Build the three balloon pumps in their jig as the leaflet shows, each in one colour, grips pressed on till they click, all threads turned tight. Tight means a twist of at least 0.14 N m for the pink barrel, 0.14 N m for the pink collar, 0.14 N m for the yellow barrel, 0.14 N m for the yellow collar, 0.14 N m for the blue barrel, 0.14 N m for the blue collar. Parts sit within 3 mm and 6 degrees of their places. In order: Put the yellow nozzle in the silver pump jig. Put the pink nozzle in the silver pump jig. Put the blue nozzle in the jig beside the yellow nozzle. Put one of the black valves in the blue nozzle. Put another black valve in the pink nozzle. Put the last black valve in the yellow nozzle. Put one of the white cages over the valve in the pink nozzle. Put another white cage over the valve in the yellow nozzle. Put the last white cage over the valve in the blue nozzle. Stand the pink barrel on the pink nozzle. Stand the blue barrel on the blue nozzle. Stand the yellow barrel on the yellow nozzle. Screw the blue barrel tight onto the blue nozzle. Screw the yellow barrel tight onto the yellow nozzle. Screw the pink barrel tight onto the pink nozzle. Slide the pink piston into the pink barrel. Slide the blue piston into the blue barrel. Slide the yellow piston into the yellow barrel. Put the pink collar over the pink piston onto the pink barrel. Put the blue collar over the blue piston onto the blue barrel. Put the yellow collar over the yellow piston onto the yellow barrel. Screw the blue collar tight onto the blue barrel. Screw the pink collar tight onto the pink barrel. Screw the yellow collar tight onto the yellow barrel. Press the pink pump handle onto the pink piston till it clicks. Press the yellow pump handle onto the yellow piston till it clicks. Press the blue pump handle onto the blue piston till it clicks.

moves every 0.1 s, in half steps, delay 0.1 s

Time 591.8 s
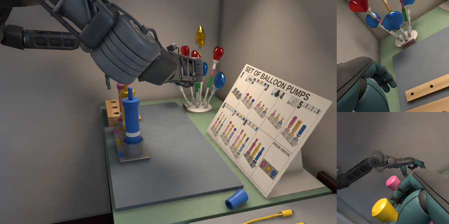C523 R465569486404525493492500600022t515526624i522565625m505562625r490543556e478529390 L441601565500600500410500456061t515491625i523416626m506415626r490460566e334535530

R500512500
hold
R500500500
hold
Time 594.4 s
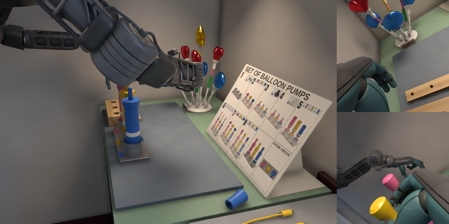C523 R466571486403525493492499600021t519527624i522564625m505562624r490543556e477531392 L441601565500600500410500456061t515491625i523416626m506415626r490460566e334535530

Rt502541481
R500500500
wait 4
Rt501522493i500489497m500490496
Rt501500500i500499500m500499500
Rt500498500i500502500m500502500
Rt500497500i499504500m500504500
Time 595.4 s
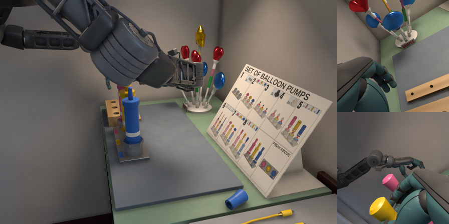C523 R466571486403525493492499600025t519524625i522566626m505563625r490543556e477531392 L441601565500600500410500456061t515491625i523416626m506415626r490460566e334535530

Rt499492500i500511500m500512500r500499502
Rt497491499i501511499m500513500r500498506
Rt497495500i501506500m501509501r500497507
Rt497499500i501501500m501503500r500498506
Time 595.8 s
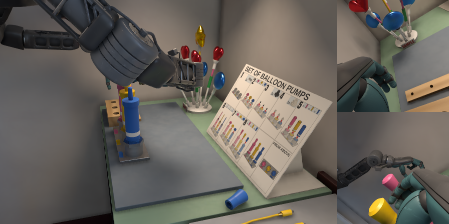C523 R466571486403525493492499600045t517516624i523577625m506576625r490541561e477531392 L441601565500600500410500456061t515491625i523416626m506415626r490460566e334535530

R512498499498500499500t498501500r500499504
R533496501496500498500
R561496490497496492500i501500500
R582500469500490482500t500501500r500500501
